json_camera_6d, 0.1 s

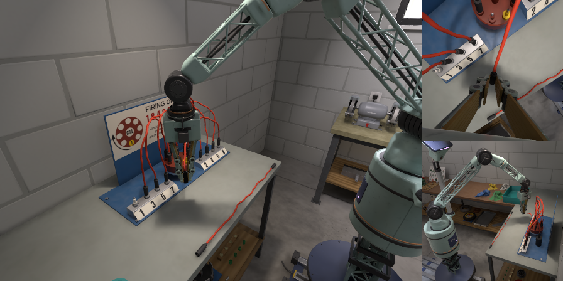R -97 129 840, 0 88 47, 98 -9 16, 16. Base. Camera 661, 2 -88 -47
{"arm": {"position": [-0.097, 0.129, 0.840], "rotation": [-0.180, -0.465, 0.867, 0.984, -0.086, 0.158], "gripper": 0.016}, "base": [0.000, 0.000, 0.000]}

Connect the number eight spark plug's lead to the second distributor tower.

{"arm": {"position": [-0.099, 0.107, 0.848], "rotation": [-0.222, -0.663, 0.715, 0.974, -0.126, 0.186], "gripper": 0.000}, "base": [0.000, 0.000, 0.000]}
